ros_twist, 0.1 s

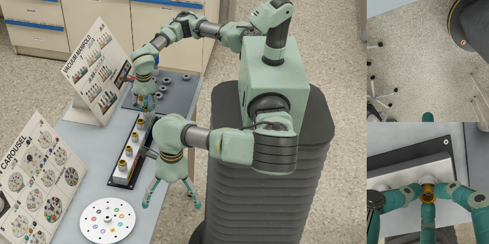R 449 -247 945, 0 0 -100, -84 -54 0, 16, tips 0 -16 146, 14 8 146, -13 8 146. L 326 359 1162, 0 0 -100, 0 -100 0, 142, tips 0 82 147, 71 -41 147, -71 -41 147. Base. Camera 298 1178 2190, 0 -73 -68, -100 -1 1

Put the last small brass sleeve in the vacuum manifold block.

right_twist: {linear: {x: -0.004, y: -0.003, z: 0.001}, angular: {x: 0.00, y: 0.01, z: -1.40}}
right_gripper: {position: 0.001}
right_thumb: {thumb_x: 0.000, thumb_y: 0.000, thumb_z: 0.000}
right_index: {index_x: 0.000, index_y: 0.000, index_z: 0.000}
right_middle: {middle_x: 0.000, middle_y: 0.000, middle_z: 0.000}
left_twist: {linear: {x: 0.000, y: 0.000, z: 0.000}, angular: {x: 0.00, y: 0.00, z: 0.00}}
left_gripper: {position: 0.142}
left_thumb: {thumb_x: 0.000, thumb_y: 0.000, thumb_z: 0.000}
left_index: {index_x: 0.000, index_y: 0.000, index_z: 0.000}
left_middle: {middle_x: 0.000, middle_y: 0.000, middle_z: 0.000}
cmd_vel: {linear: {x: 0.000, y: 0.000}, angular: {z: 0.00}}
